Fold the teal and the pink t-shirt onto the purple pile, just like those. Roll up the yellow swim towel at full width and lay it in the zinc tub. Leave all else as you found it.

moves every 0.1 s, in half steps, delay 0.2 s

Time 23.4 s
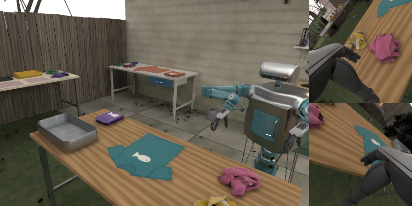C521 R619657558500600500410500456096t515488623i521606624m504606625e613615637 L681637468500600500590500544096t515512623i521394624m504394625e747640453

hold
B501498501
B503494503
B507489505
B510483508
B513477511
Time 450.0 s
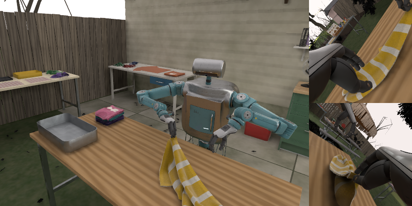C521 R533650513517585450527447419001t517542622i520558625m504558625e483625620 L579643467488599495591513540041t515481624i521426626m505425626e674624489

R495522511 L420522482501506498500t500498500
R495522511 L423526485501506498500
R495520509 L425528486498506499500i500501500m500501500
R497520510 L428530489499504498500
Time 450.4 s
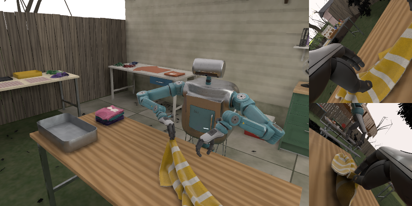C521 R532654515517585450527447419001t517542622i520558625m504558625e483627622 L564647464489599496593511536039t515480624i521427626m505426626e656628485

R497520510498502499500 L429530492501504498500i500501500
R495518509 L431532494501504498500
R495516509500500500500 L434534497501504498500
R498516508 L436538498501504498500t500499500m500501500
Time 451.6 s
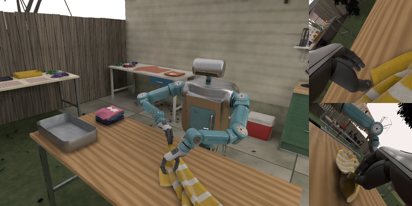C521 R530665520517585450527447420001t517542622i520558625m504558625e484633629 L523676463498600500596502527035t515478624i521429626m505428626e614633495

R499504502 L480528504501500498500
L489514501
hold
hold
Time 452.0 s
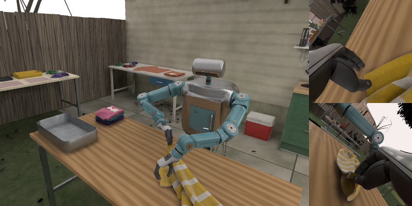C521 R529666521517585450527447420001t517542622i520558625m504558625e484633629 L518683464500600500596500526035t515478624i521429626m505428626e606633500

hold
L500500500
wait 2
L500504500500502500500
L498508499501502498500
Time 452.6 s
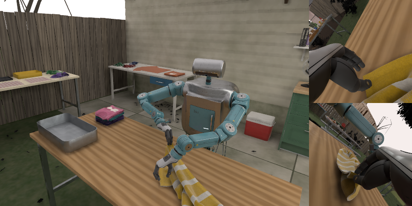C521 R529666520517585450527447420001t517542622i520558625m504558625e484633629 L518682464500600500596500526035t515478624i521429626m505428626e606633500

L499514498501504496500
L497516495501506496500
L495520494501506496500
L495522494502506494500
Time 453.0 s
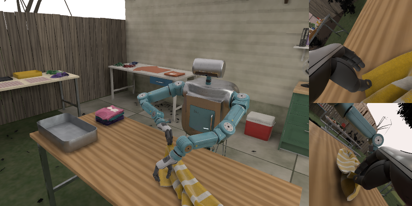C521 R529666520517585450527447420001t517542622i520558625m504558625e484633629 L518685463502600501597498524035t515478624i521429626m505428626e603632502

L497516497499506496500
L498510499499504498500e460468530
L502506499e471476521
hold
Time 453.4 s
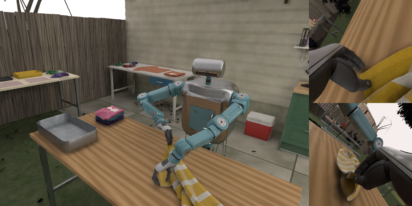C521 R529666520517585450527447420001t517542622i520558625m504558625e484633629 L517689463505600501598495520035t515478624i521429626m505428626e594626508

hold
hold
hold
hold
hold
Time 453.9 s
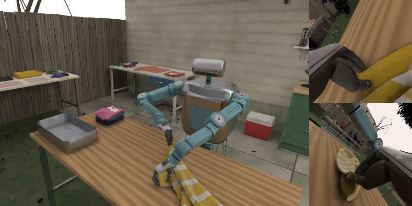C521 R529666520517585450527447420001t517542622i520558625m504558625e484633629 L517689463505600501598495520035t515478624i521429626m505428626e592624509

hold
Le495496503
hold
L500498500
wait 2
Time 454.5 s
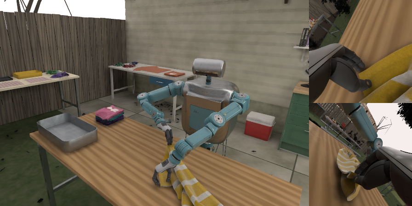C521 R529666520517585450527447420001t517542622i520558625m504558625e484633629 L518689463505600501598495520035t515478624i521429626m505428626e592624510

Lt500498500i500502500m500501500e506508493
Lt500493499i500505499m500503499e520520483
L502502501t500496500i500503500m499504500e525524480
Lt500496499i500503499m500502499e519516485
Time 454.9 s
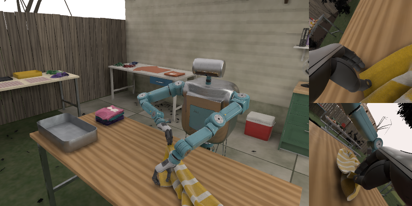C521 R529666521517585450527447420001t517542622i520558625m504558625e484633629 L517689463505600501598495520031t515476624i521431625m505429625e594625508

L502498501t500501500i500500501m500501500
Lt500497500i500502500m500501500
Lt500492499i500505499m500503500
Lt500501501i500499500m500501501
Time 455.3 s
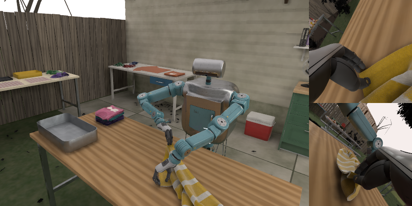C521 R529666520517585450527447420001t517542622i520558625m504558625e484633629 L518688463505600501598495520026t515473624i521433626m504431625e597628505

Lt500502500i500500501m500499500
Lt500503501i500499501m500501500
Lm500501500
Lt500495499i500503499m500503500
